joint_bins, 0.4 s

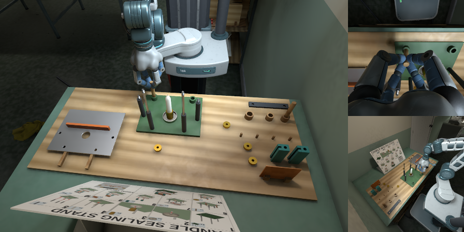R joints 64 -69 -18 139 0 59 -36, 349 -128 967, 0 0 -100, 75 66 0, 9, tips 0 -15 157, 15 0 157, 0 14 157, -13 0 157. Torso joints 573. Base. Camera 927 31 1500, -61 -9 -78, -7 100 -6

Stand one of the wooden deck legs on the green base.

128 128 128 128 128 128 128 41 128 112 132 149 128 135 128 151 136 105 128 136 128 128 128 128
